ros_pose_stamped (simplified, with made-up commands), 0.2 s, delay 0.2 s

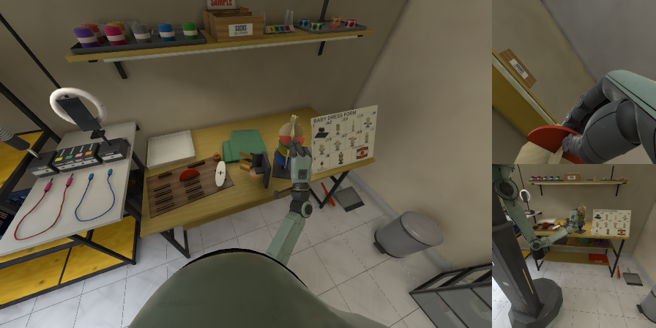R 596 -315 1067, 98 -19 5, -5 1 100, 0, tips 19 47 148, 30 64 149, 12 64 150, -14 52 68. Base. Head -11 48. Camera 107 -15 1543, 66 -13 -74, -19 -98 0
pose: {position: {x: 0.5960, y: -0.3152, z: 1.0672}, orientation: {x: 0.530, y: 0.440, z: 0.461, w: 0.559}}
gripper: {position: 0.0000}
thumb: {thumb_x: 0.0189, thumb_y: 0.0468, thumb_z: 0.1483}
index: {index_x: 0.0304, index_y: 0.0640, index_z: 0.1493}
middle: {middle_x: 0.0116, middle_y: 0.0641, middle_z: 0.1500}
ring: {ring_x: -0.0138, ring_y: 0.0522, ring_z: 0.0676}
base: {forward: 0.0000, left: 0.0000, turn_left: 0.000}
head: {pan: -0.191, tilt: 0.835}

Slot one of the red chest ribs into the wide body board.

pose: {position: {x: 0.5831, y: -0.3104, z: 1.0635}, orientation: {x: 0.525, y: 0.436, z: 0.465, w: 0.564}}
thumb: {thumb_x: 0.0219, thumb_y: 0.0778, thumb_z: 0.1343}
index: {index_x: 0.0274, index_y: 0.0504, index_z: 0.1434}
middle: {middle_x: 0.0061, middle_y: 0.0464, middle_z: 0.1401}
ring: {ring_x: -0.0138, ring_y: 0.0523, ring_z: 0.0676}
base: {forward: 0.0001, left: 0.0000, turn_left: 0.000}
